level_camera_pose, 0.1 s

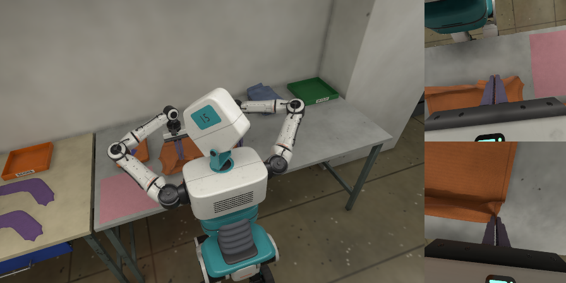R 79 1062 1107, 6 98 -18, 95 0 30, 5. L -240 989 983, 6 98 -18, -95 0 -30, 4. Base. Camera 1936, -5 67 74, 100 8 0
R520766527506598482595500530005 L440747496506598482405500470004 B500500500

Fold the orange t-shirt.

R519765530506598479595500530007 L438746503506598482405500470002
